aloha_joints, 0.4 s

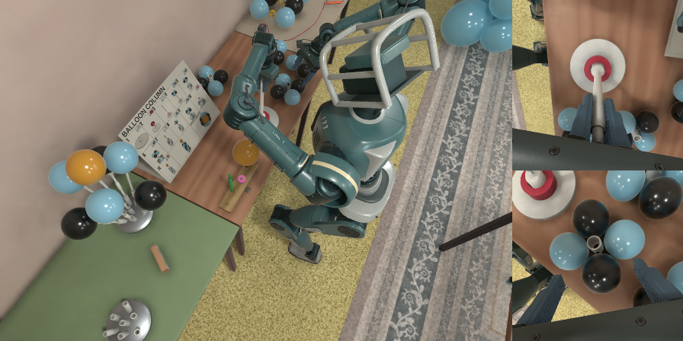R joints 18 110 -41 128 -72 39 -31, 339 -349 109, 28 34 -90, 76 -65 -1, 90. L joints 110 -7 -99 75 -68 85 159, 412 -119 219, 0 0 -100, 98 -17 0, 14. Torso joints 318. Base. Camera 54 639 1144, 21 -41 -89, -89 -46 0
[1.919, -0.120, -1.720, 1.307, -1.187, 1.485, 2.780, 0.13, 0.318, 1.912, -0.709, 2.239, -1.264, 0.675, -0.544, 0.82, 0.318, 0.000, 0.000, 0.000]

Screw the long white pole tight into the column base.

[1.899, -0.122, -1.737, 1.313, -1.202, 1.464, 2.783, 0.11, 0.319, 1.912, -0.709, 2.238, -1.264, 0.676, -0.544, 0.82, 0.318, 0.000, 0.000, 0.000]
